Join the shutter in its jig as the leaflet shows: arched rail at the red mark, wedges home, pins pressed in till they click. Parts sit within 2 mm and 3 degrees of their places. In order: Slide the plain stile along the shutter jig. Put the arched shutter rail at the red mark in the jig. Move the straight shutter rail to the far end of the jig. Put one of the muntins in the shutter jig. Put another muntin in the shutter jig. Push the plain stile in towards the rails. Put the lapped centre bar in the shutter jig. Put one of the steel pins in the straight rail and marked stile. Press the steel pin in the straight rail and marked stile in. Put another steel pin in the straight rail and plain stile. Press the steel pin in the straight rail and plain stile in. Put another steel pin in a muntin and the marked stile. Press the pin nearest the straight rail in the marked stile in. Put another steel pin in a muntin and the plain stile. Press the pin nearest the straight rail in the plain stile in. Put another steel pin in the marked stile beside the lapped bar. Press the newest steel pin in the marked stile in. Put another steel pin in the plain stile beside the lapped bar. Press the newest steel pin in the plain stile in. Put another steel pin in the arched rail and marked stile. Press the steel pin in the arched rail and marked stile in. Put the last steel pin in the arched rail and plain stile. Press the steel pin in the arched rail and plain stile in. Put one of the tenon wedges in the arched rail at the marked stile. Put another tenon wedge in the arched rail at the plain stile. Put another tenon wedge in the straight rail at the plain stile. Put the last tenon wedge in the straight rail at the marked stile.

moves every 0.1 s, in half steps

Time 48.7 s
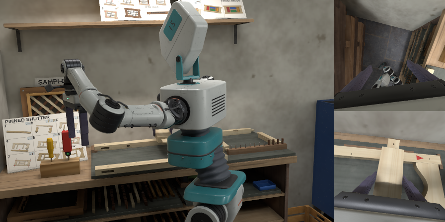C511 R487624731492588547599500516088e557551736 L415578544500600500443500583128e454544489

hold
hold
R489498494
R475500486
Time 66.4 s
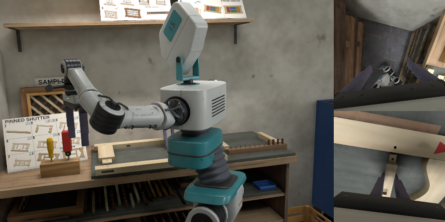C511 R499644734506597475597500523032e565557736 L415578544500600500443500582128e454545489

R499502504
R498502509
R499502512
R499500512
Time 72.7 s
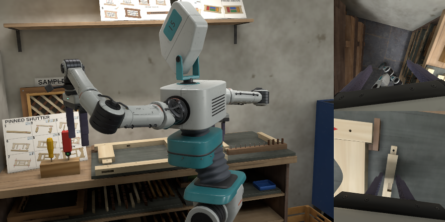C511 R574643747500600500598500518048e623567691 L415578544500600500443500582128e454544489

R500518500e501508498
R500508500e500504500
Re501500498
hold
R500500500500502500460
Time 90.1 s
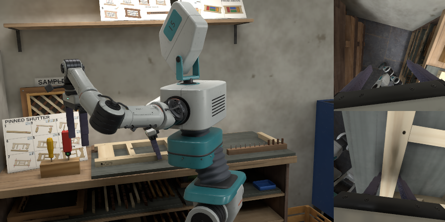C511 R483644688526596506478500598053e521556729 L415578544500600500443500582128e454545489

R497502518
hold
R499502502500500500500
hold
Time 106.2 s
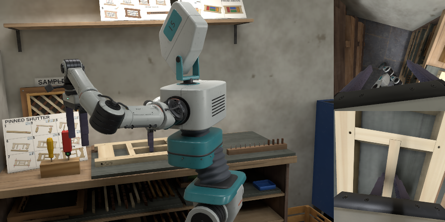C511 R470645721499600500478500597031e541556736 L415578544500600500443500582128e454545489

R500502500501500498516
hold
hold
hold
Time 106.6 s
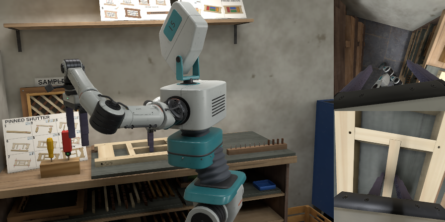C511 R470645721499600500478500597047e541556736 L415578544500600500443500582128e454545489

hold
hold
hold
hold
R500488500
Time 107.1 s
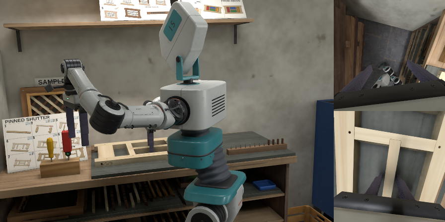C511 R470645721500600500478500597047e541556736 L415578544500600500443500582128e454545489

R502476501
R502462501500502500500
R506454502500504497470
R531456509501518496500
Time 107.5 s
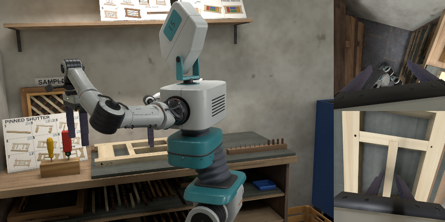C511 R471636722500600500481500598047e543553736 L415578544500600500443500582128e454545489

R559464518504532495500
R584472525506546495500
R601480530508556493500
R610486532509560492500
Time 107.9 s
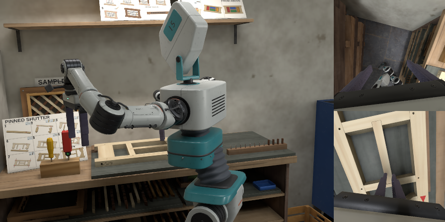C511 R491631728505600504518495598017e559553736 L415578544500600500443500582128e454545489

R613488534511560493500
R614488533511562493500
R614488533512562494500
R613490534514560495500
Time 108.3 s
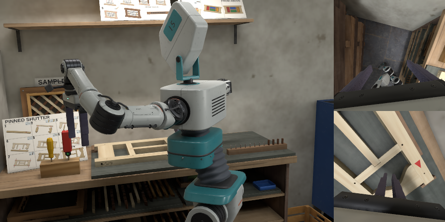C511 R516628735511599509560486579017e581556731 L415578544500600500443500582128e454545489

R613490534514560495500
R611488533514560495500e584530451
R607488532515558497500
R596490529515552497500
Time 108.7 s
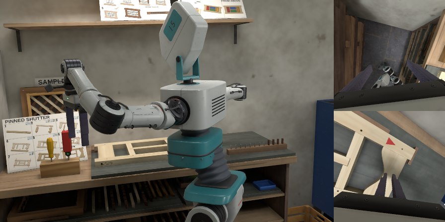C511 R539625742517598514588479543017e600563721 L415578544500600500443500582128e454545489

R584492525515546497500
R568492520511536499500e538498464
R553494516508526499500e529484472
R534496511507518498500e522486482
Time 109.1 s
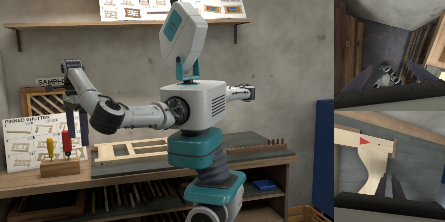C511 R553624746522596516595476518017e610563712 L415578544500600500443500582128e454545489

R519498508506510499500e511490489
hold
R503500500500502500500
hold
hold
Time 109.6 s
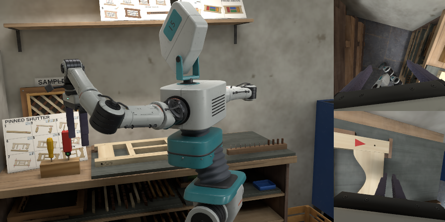C511 R555624747522596517596476514017e611562710 L415578544500600500443500582128e454545489

B500500503
R500500500 B500500511
B500500523
B500500535
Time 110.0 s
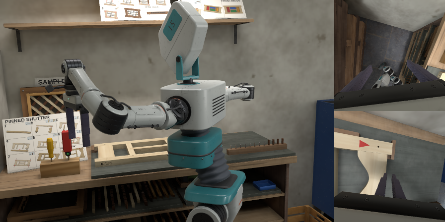C511 R550624747521596518595476518017e607562713 L417578540500600500441500580128e458544486

R497500500 L501500498 B500500547
B500500556
L500500497 B500500563
B500500569
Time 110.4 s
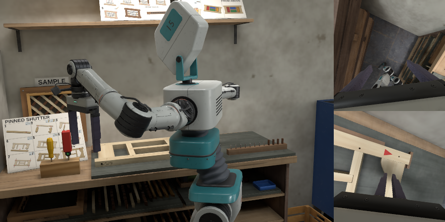C511 R525624748518596521591475533017e587562723 L429578521500600500428500570128e478545475

R499500498 Le504494499 B500500574
R499500498500498500500 B500500575
B500500575
B500500573
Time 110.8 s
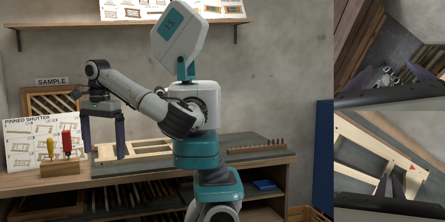C511 R491624741513596525581475554017e557561732 L450578498500600500414500551128e508544464

B500500569
B500500562
B500500554
R501500502 B500500544
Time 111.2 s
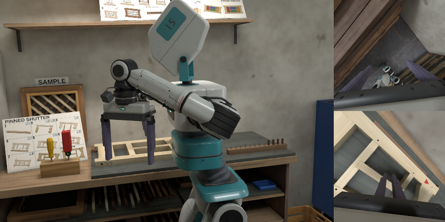C511 R465624729508596527569475568017e531561733 L471578483500600500406499534128e535544461

B500500534
B500500522
R502500501500502500500 L499500502 B500500510
B506500502
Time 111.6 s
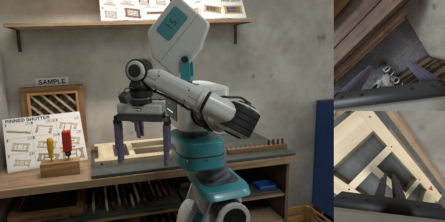C511 R456624724506596527564475573017e522561732 L480578479500600500404499527128e545544462

B519500500
B535500500
B548500500
B554500500
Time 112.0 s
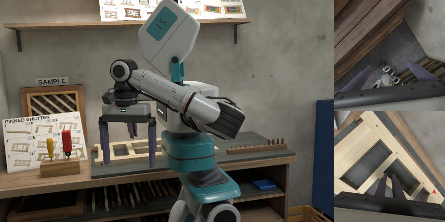C511 R443624721506596527564475573017e509562729 L467578476499600500404500527128e532544459

L498500500 B555500500
B552500500
B543500500
B530500500
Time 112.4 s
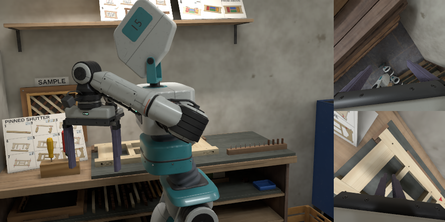C511 R420624716507596527564475573017e487561724 L444578471500600500404500527128e510544454

B514500500
B502500497
B498500491
B499500482
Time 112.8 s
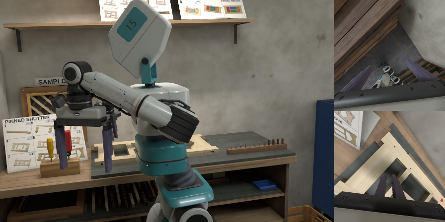C511 R419624716507596527565475572017e485561724 L440578471500600500404500528128e505544453

B500500472
R500500502 L496500501 B501500464
B501500457
B500500449
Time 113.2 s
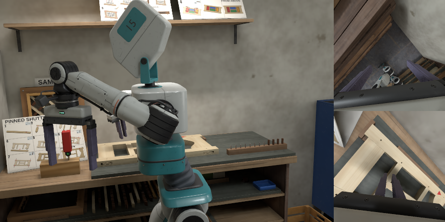C511 R433624724509596526572475565017e499562724 L427578478500600500407500538128e490543453

B500500442
R502500499 L500500500 B500500437
B500500432
B500500428
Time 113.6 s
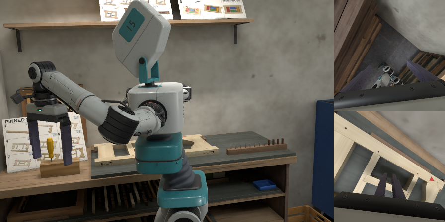C511 R460624734514596524583475550017e525562721 L406578494500600500416500555128e464543457

R501500502 B500500424
B500500421
B500500420
B500500420
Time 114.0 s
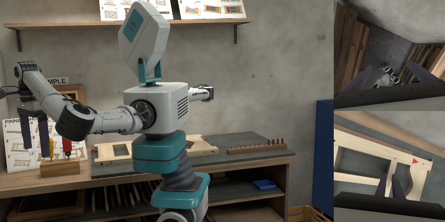C511 R495624739519596520593475528017e556562711 L386578518500600500432500573128e433543469

R501500499 L499500501 B500500420
B500500421
B500500424
B500500427
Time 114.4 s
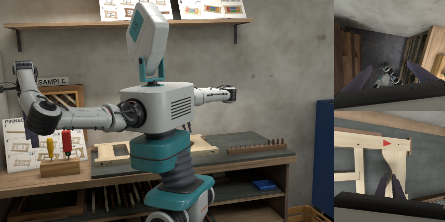C511 R531624735524596515597475505017e583562693 L372578548500600500452500587128e405543489

L501500498 B500500431
B500500436
R499500502 B500500443
B500500449
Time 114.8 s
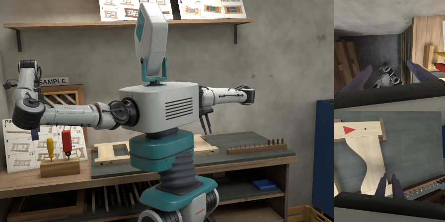C511 R559624726526596510596475486017e602562674 L366578573500600500470500595128e387543509

R498500499 B500500456
R498500499 B500500464
L501500498 B500500472
B500500481
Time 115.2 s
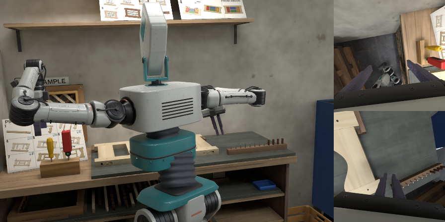C511 R574624718527596507594475475017e611561662 L365578589500600500481500598128e378543522

B500500490
R498500501 L499500498
hold
L500500500
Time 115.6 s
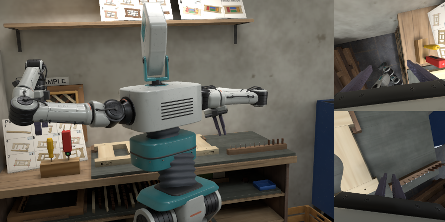C511 R576624717527596506593475473017e612561661 L364578591500600500483500599128e377544524

hold
hold
hold
R513502497502506499500
R528502494504514499500
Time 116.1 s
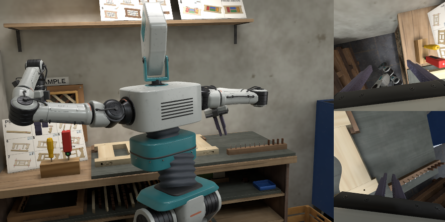C511 R578624717528596506592475470017e612561660 L365578591500600500483500599128e377544524

R554504490509526498500e512490456
R579508486514540495500e514486442
R603508481520550494500
R620510479524558493500
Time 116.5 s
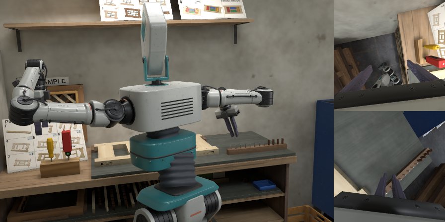C511 R597626713533594508576478439017e615560647 L365578591500600500483500599128e377544524

R629510477524562493500e505506417
R626510478526560494500e499516428
R616510480526554494500e495516441
R601510481524548495500e494514455
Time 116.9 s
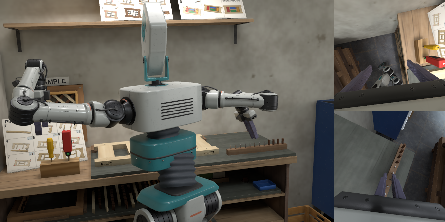C511 R624628708540591509542490410017e615562631 L365578591500600500483500599128e377544524

R582508484520540494500e494520466
R564506488515530495500
R543508494511520498500
R526506496507512497500
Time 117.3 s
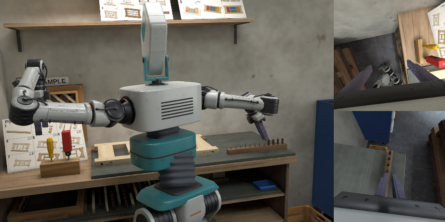C511 R636630706544590509522500402017e614565625 L365578591500600500483500599128e377543524

hold
R502500500
hold
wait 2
R494502507
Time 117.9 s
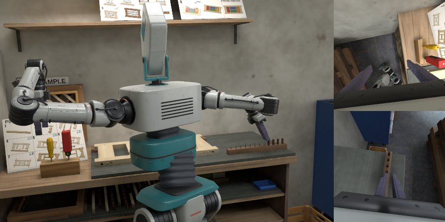C511 R637630706545589510521500402017e614566625 L365578591500600500483500599128e377543524

R491504512
R491510512500498500500
R491516510
R494516507
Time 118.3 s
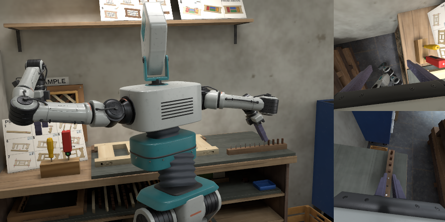C511 R635632709545589510522500402017e614566627 L365578591500600500483500599128e377543524

R498514501
R500508500
hold
hold
R500500500500500500482
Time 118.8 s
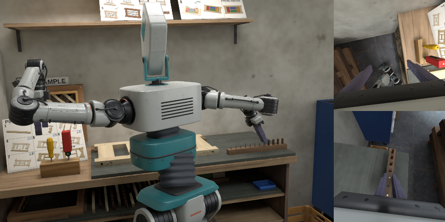C511 R635634709544589510522500402017e614566628 L365578591500600500483500599128e377543524

hold
hold
hold
hold
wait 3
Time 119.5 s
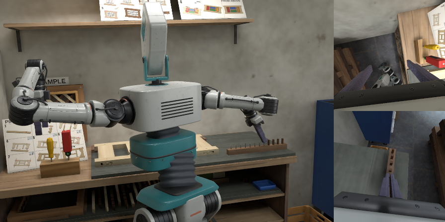C511 R635634709544589510522500402004e614566628 L365578591500600500483500599128e377543524

R500488500
R500474500
R496458501498498501500e501494502
R483448502498496501500
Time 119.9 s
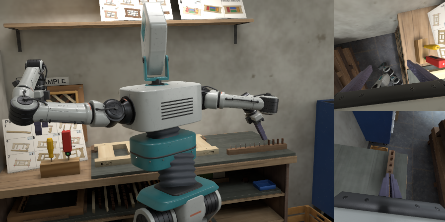C511 R634628709544589510522500403004e614565628 L365578591500600500483500599128e377544524

R451454507495488503500
R419468512490478506500
R393482516488470507500e504494536
R378494519488466509500e504498546
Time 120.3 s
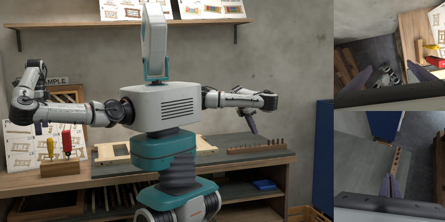C511 R618621711539591511537495407004e615563632 L365578591500600500483500598128e377544524

R372500519489466510500e501500558
R370502521489466510500e499502567
R370502521489464510500e494500577
R370502519491464510500e489496582
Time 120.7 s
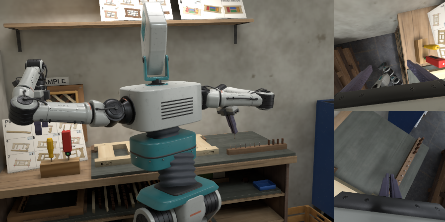C511 R590621716530594513561491421004e614562647 L365578591500600500483500599128e377543524

R370502519491464510500e487498583
R372500519493464511500
R372500519493464511500
R372502519493462511500
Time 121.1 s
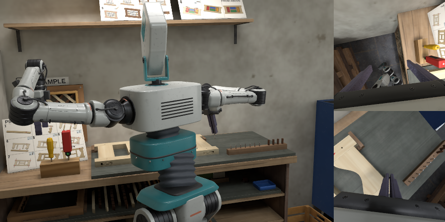C511 R561621720520597515581492441004e609560667 L365578591500600500483500599128e377544524

R370502519496462509500
R370502519498464510500
R372500519500464510500
R372500519500462510500
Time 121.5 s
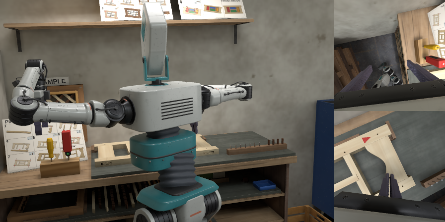C511 R533621724510598516594496466004e597557688 L365578591500600500483500599128e377544524

R370500521500462508500
R370500521502462509500
R372498519504464509500e416484558
R372498519504464509500
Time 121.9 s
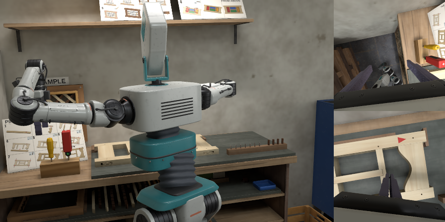C511 R504621728500598518600501495004e579554704 L365578591500600500483500599128e377544524

R372498521504462509500
R372500521506462508500
R372498521508462508500
R372498521508464508500
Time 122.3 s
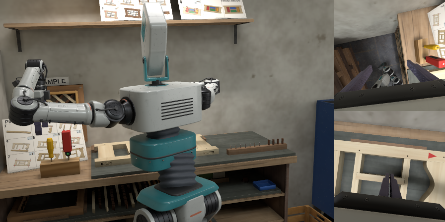C511 R476621732490598520597506523004e558552713 L365578591500600500483500599128e377544524

R371498523508464508500
R371498523508464508500e407500511
R372498521510464509500e411498504
R372498521513464507500
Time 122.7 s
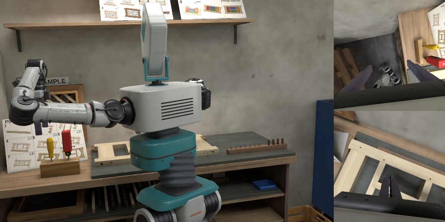C511 R447621735479596520587508549004e536552715 L365578591500600500483500599128e377544524

R373496524515464508500
R373496524515464508500
R380498523515466508500
R386500522515468508500
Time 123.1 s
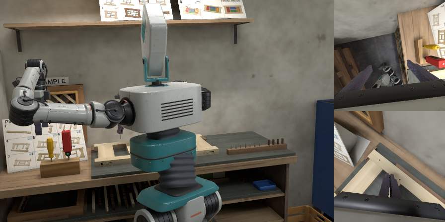C511 R419621739470593522570506572004e514555712 L365578591500600500483500599128e377544524

R403506520515474508500
R420514518513480505500
R439520516509484504500
R458528513508488502500
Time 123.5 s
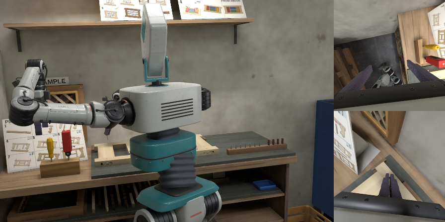C511 R401624742463590523556502583004e497559704 L365578591500600500483500599128e377544524

R479526510506494501500
R492520506
hold
R501502504
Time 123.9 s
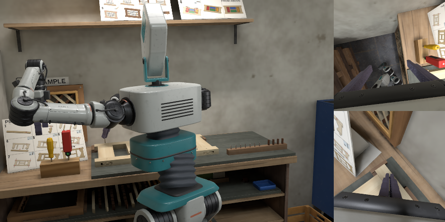C511 R397628743462589524554500584004e494562702 L365578591500600500483500599128e377544524

hold
hold
hold
R500502498
R500506498500498500500
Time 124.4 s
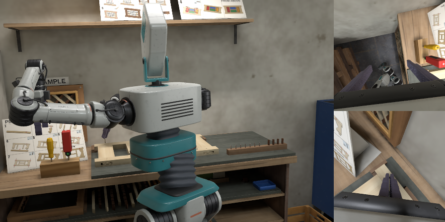C511 R398628743462589524554500584004e494562702 L365578591500600500483500599128e377544524

R500508498
R500510498
R500510498
R500510500
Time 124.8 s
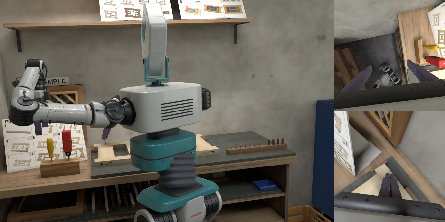C511 R398630743461589524553500585004e494563702 L365578591500600500483500599128e377544524

R500512500500500500500
R500518498
R500502500
hold
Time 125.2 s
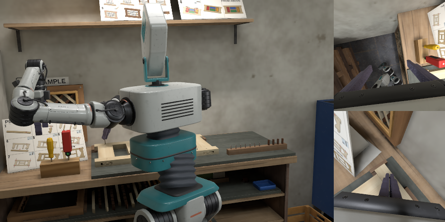C511 R397630743461589524553500585004e495563702 L365578591500600500483500599128e377544524

R500502498
hold
hold
hold
R500496498
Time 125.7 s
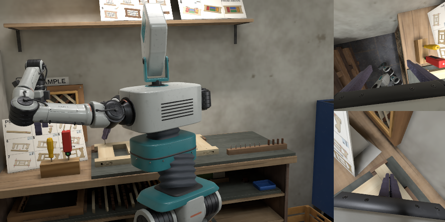C511 R398630743461589524553500585004e495563702 L365578591500600500483500598128e377544524

R500492498
hold
hold
hold
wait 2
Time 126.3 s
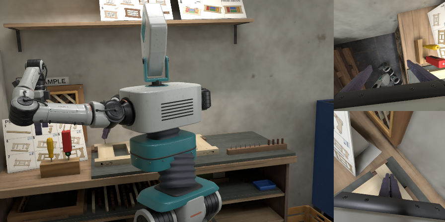C511 R398629742462589524553500585004e495562702 L365578591500600500483500599128e377544524

R498500501
R496502501
R496506501
R498510501
